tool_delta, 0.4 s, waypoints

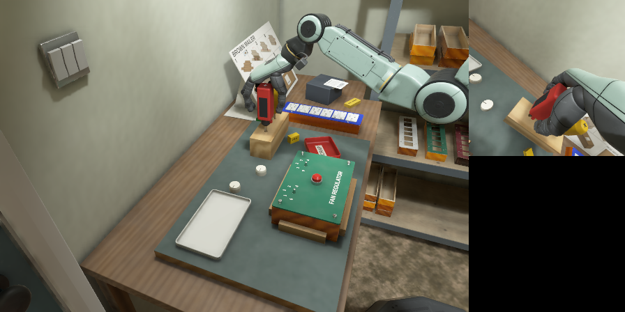R 67 470 872, 0 100 1, -94 0 34, 66, tips 20 13 148, 30 99 150, 9 99 149, -14 49 79. Base. Camera 649, -3 60 80, 100 6 0

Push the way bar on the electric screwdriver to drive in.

R500500399500500500501t500500500i500500500m500500500r500500500 B500500500
